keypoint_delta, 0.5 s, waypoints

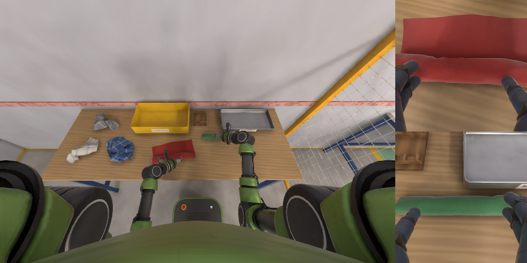R 181 781 468, 1 77 64, 99 -7 7, 118, tips 0 -68 146, 12 67 147, -12 67 147. L -180 832 304, -13 81 57, 99 6 15, 117, tips 0 67 145, 12 -67 147, -12 -66 147. Base. Head 0 58. Camera 881, 0 85 53, 100 0 0

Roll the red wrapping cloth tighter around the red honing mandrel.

R500500500504500500495500499t500500501i500500499m500500500 L500517498504501500495500499t500501501i500501500m500500500
